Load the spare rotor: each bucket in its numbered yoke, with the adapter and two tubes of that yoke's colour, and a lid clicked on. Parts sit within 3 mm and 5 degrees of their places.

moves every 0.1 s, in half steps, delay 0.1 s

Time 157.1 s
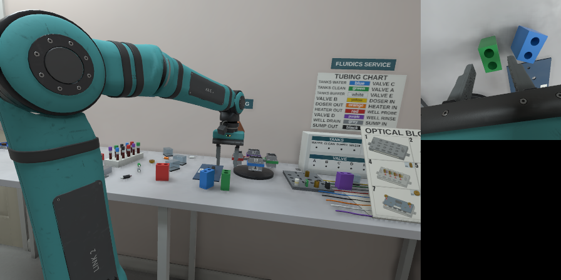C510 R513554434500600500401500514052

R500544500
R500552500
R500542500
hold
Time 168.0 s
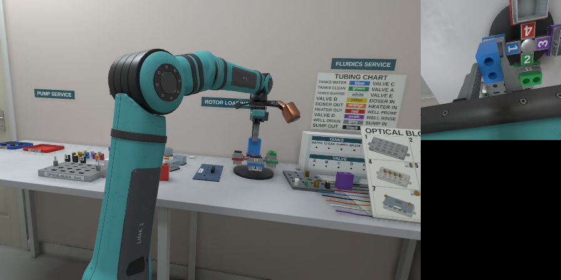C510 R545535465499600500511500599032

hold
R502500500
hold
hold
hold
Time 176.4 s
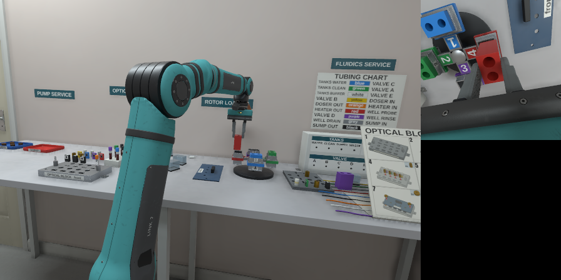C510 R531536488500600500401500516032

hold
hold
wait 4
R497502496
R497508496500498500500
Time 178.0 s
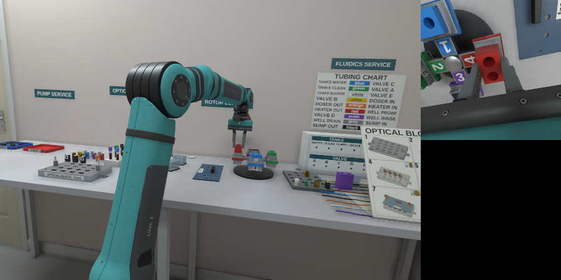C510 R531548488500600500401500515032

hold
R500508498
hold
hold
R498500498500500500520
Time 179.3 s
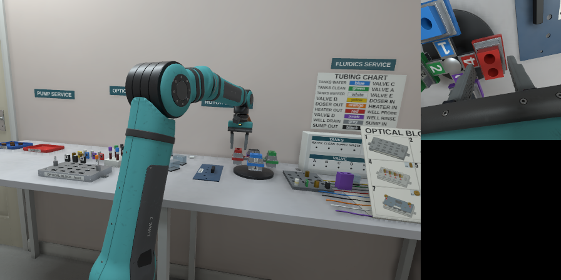C510 R532547488500600500401500514052

R614470454500456500500
R641490443500442500500
R654504437500432500500
R658510434500424500500
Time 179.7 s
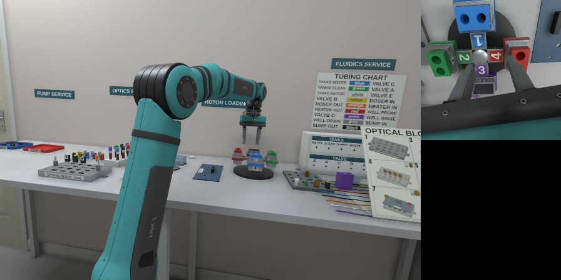C510 R547541482500600500400500492052

R658512434500418500500
R658512434500414498500
R660514434500412498500
R660514434500412498500
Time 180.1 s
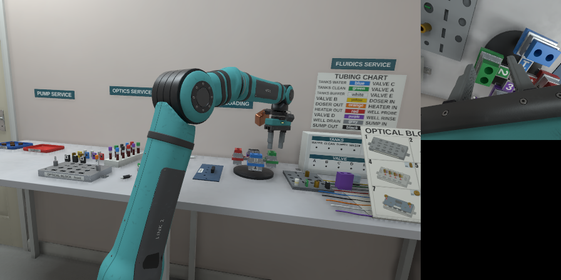C510 R573543472499600500413499450052

R660514434500414498500
R660512434500416498500
R660512434500420498500
R656516437500428500500
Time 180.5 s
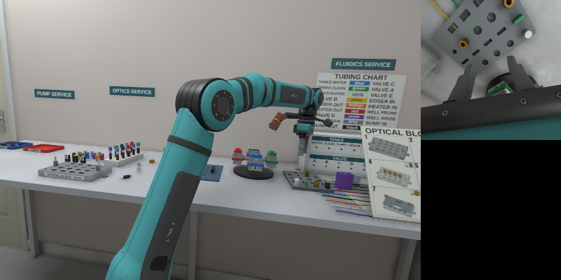C510 R599546462500600500447500415052

R650522440498436500500
R627530447498450498500
R593538461498464498500
R555534475500478498500
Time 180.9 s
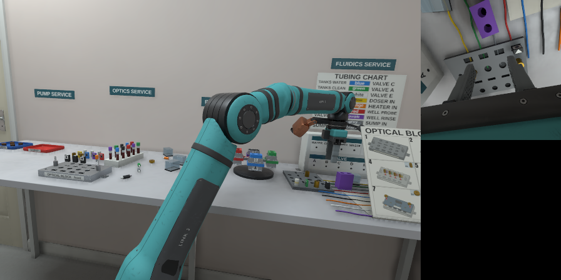C510 R622549453499600500479500402052

R524522488
hold
hold
hold
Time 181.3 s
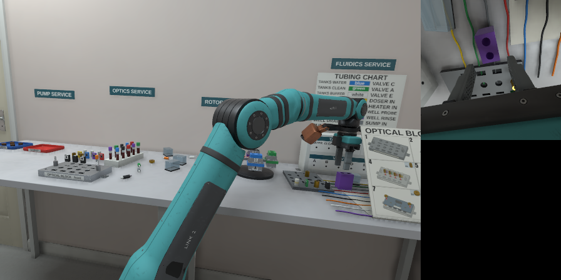C510 R631554449500600500492500400052

R498498498
R498502498
R498520498
R498542498
R498548498
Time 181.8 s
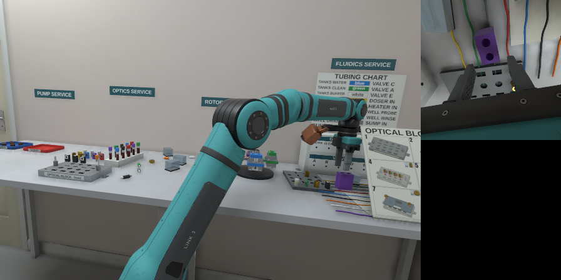C510 R631555449500600500492500400052

R498538498
R498520498
hold
hold
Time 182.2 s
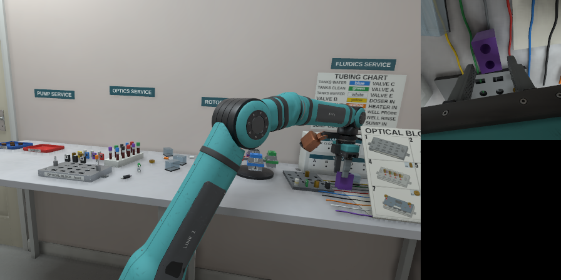C510 R631563450500600500492500400052

hold
hold
R500498498500498500475
hold
hold
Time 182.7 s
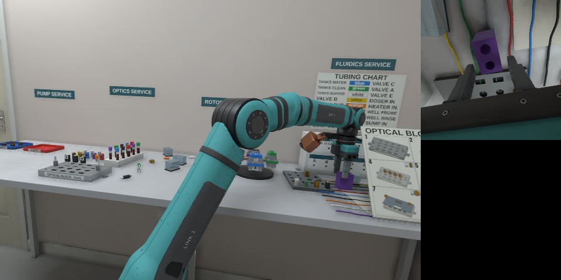C510 R631563450500600500492500400044

hold
R497482496
R497458496
R492420501
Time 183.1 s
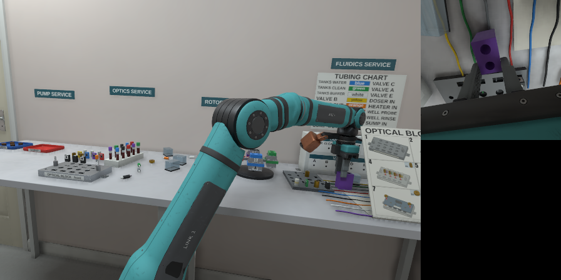C510 R631562450500600500493500400032

R481382509500502500500
R459364525
R432364543500504500500
R403382564
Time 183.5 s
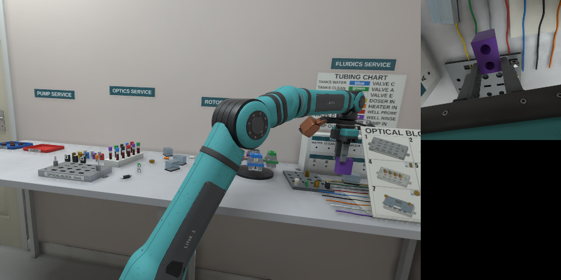C510 R628545452500600500492500400032

R381402578
R368424586500504500500
R360442589
R357458594502504500500
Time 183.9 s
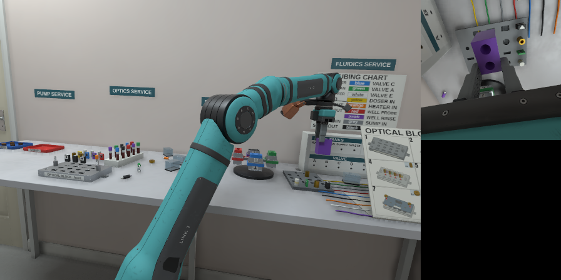C510 R612531463500600499491499400032

R355470596502504500500
R353480596502504500500
R353492596500504502500
R351504596500504502500
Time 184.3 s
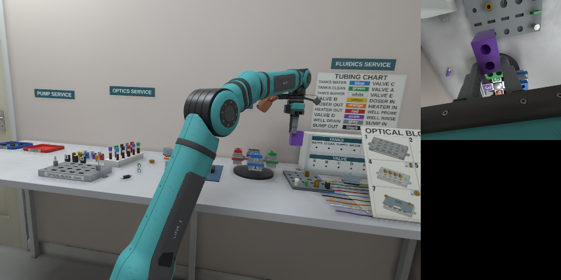C510 R586525480500600499488500401032

R351514596
R357524594502504500500
R364534588
R386544573
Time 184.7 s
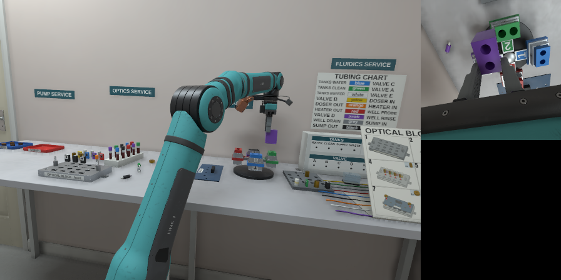C510 R565527494500600499486499401032

R415550552
R448544530
R476528514500500502500
hold
